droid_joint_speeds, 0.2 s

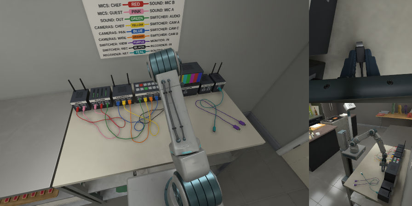R joints -7 51 -18 99 -23 26 92, 612 -146 22, 11 -41 -90, -96 -27 1, 16. Torso joints 588. Base. Camera 2 134 738, 66 -13 -74, -20 -98 0

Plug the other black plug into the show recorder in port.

[0.01, -0.21, 0.02, 0.03, 0.02, 0.16, -0.10, 1.00, 0.000, 0.000, 0.000, 0.00]
